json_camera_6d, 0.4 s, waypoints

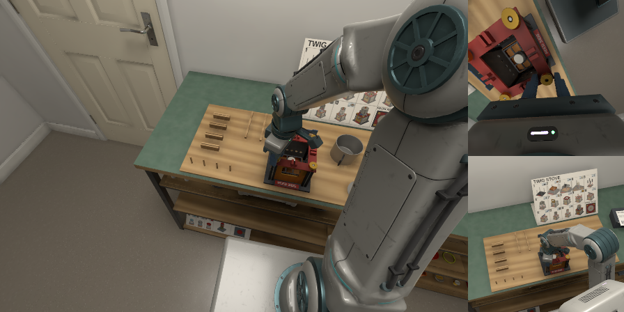R 129 4 693, 1 57 82, -59 66 -46, 33. Camera 710, 0 -58 -81
{"arm": {"position": [0.129, 0.004, 0.693], "rotation": [0.806, 0.482, -0.345, -0.592, 0.663, -0.459], "gripper": 0.033}}

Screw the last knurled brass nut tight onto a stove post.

{"arm": {"position": [0.129, 0.004, 0.693], "rotation": [0.959, -0.231, 0.163, 0.282, 0.784, -0.552], "gripper": 0.033}}
